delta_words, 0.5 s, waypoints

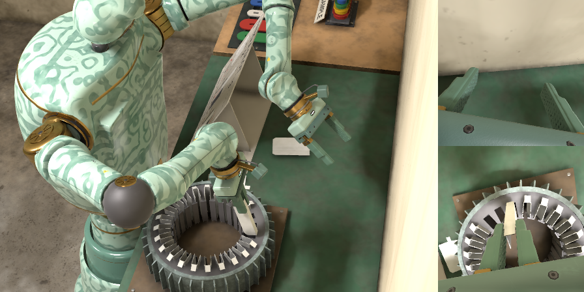R -24 1244 1003, 23 97 -5, -24 1 -97, 14. L 208 1232 1157, 66 61 -44, -55 -1 -84, 82. Base. Camera 1448, -5 72 69, 100 6 0

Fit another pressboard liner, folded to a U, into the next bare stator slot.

R left 3 down 11 tipleft 1 close 3 L right 0 B500500500
